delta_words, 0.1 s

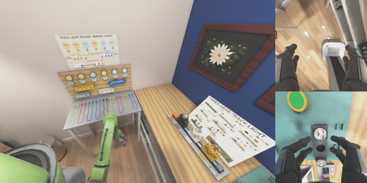R 625 689 -61, -1 100 1, -95 0 -30, 52, tips 18 -34 146, 18 34 147, -18 33 147, -18 -34 147. L -161 716 317, 0 100 0, 98 0 -22, 126, tips 18 74 147, 18 -74 147, -18 -74 147, -18 74 147. Base. Camera 794, 0 62 79, 100 0 0

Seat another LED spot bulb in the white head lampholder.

R right 7 down 9 near 18 tipaway 0 open 1t500501500i500500500m500500500r500500500 L right 0 tipaway 0 B500500500
